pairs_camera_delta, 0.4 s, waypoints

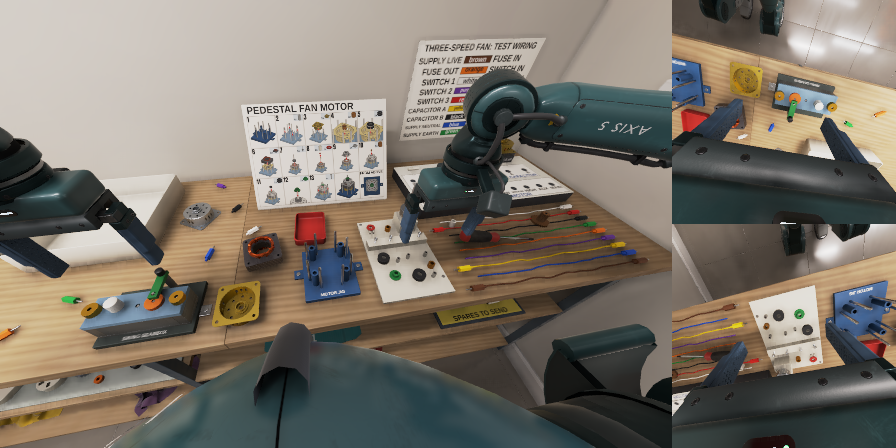R 181 13 401, 0 70 71, -99 11 -11, 110. L -307 48 297, 0 70 71, -99 12 -11, 110. Base. Head -10 45. Camera 474, 0 -71 -71

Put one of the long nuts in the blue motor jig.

R: position x=+0 y=+8 z=+41 rotation rx=+0.2 ry=-5.4 rz=-5.5 grip=-40 | L: position x=+0 y=+0 z=+0 | base forward=+0 left=+0 turn_left=+0.0 | head pan=+0.1 tilt=+0.0
